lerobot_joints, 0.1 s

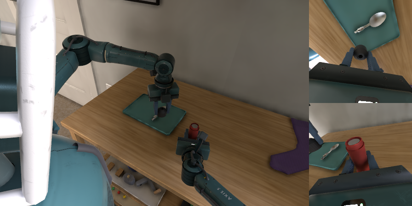R joints 69 32 -99 107 -16 -44 -86, 538 23 44, 79 55 -25, 57 -82 0, 35. L joints 104 35 -103 92 101 -85 115, 495 159 99, -1 0 -100, 86 -50 -1, 39. Torso joints 248. Base. Camera 91 -214 593, 54 55 -64, 73 -68 2
{"right_j1.pos": 69.1, "right_j2.pos": 31.7, "right_j3.pos": -99.1, "right_j4.pos": 107.5, "right_j5.pos": -16.2, "right_j6.pos": -43.7, "right_j7.pos": -86.3, "right_grip.pos": 32, "left_j1.pos": 103.8, "left_j2.pos": 35.1, "left_j3.pos": -103.2, "left_j4.pos": 91.8, "left_j5.pos": 101.3, "left_j6.pos": -84.8, "left_j7.pos": 114.6, "left_grip.pos": 35, "t1.pos": 248.1, "forward.pos": 0.0, "left.pos": 0.0, "turn_left.pos": 0.0}

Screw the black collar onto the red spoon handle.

{"right_j1.pos": 69.0, "right_j2.pos": 31.7, "right_j3.pos": -99.2, "right_j4.pos": 107.5, "right_j5.pos": -16.3, "right_j6.pos": -43.7, "right_j7.pos": -86.3, "right_grip.pos": 23, "left_j1.pos": 105.1, "left_j2.pos": 26.7, "left_j3.pos": -102.5, "left_j4.pos": 85.7, "left_j5.pos": 104.1, "left_j6.pos": -85.4, "left_j7.pos": 129.7, "left_grip.pos": 1, "t1.pos": 248.5, "forward.pos": 0.0, "left.pos": 0.1, "turn_left.pos": 0.0}
